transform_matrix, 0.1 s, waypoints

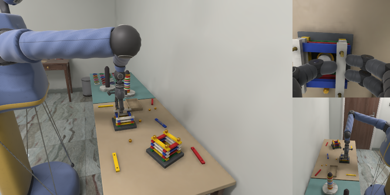R 616 -159 87, 0 0 -100, 9 100 0, 14, tips 0 -19 158, 15 17 160, -15 17 160. Base. Camera 355 -1170 644, 38 84 -40, 92 -39 5
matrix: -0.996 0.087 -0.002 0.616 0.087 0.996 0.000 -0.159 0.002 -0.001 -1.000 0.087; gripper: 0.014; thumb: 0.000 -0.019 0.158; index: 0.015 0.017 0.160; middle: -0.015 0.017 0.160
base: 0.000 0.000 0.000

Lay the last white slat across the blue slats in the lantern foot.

matrix: -0.996 0.088 0.001 0.617 0.088 0.996 0.001 -0.158 -0.001 0.001 -1.000 0.078; gripper: 0.000; thumb: 0.000 -0.016 0.155; index: 0.015 0.013 0.158; middle: -0.015 0.014 0.158
base: 0.000 0.000 -0.001
